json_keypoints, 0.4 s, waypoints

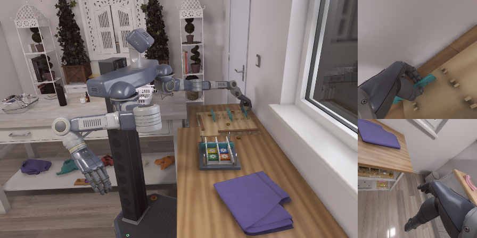R 140 -525 203, 0 0 -100, 96 -27 0, 96, tips 15 -12 123, 21 106 124, 4 106 125, -13 107 122, -28 104 102. L 506 718 43, 0 0 -100, -94 -35 0, 16, tips 15 -31 124, 24 -63 126, 6 -62 125, -10 -40 66, -21 -39 60. Base. Camera 716 -1077 755, -36 84 -40, 93 37 -5
{"right": {"points": [139.7, -525.3, 322.5, 83.9, -509.7, 202.5, 195.7, -540.7, 202.6], "thumb": [15.0, -12.0, 123.1], "index": [21.1, 105.7, 124.2], "middle": [4.0, 106.3, 125.3], "ring": [-12.5, 106.7, 121.6], "little": [-28.1, 104.4, 102.2]}, "left": {"points": [506.5, 717.6, 163.0, 489.4, 711.3, 43.1, 523.0, 723.9, 43.0], "thumb": [15.0, -31.4, 124.3], "index": [23.7, -62.5, 125.8], "middle": [5.8, -62.1, 125.0], "ring": [-9.6, -40.3, 65.9], "little": [-21.5, -39.1, 59.7]}, "base": [0.0, 0.0, 0.000]}

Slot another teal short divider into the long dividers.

{"right": {"points": [139.8, -525.5, 322.5, 84.0, -509.7, 202.5, 195.8, -540.6, 202.5]}, "left": {"points": [506.5, 717.6, 163.1, 496.0, 713.9, 43.1, 516.3, 721.4, 43.1], "thumb": [15.0, -39.6, 124.4], "index": [23.7, -54.2, 125.1], "middle": [6.6, -54.3, 125.1], "little": [-20.9, -39.5, 59.1]}, "base": [0.0, -0.1, 0.000]}
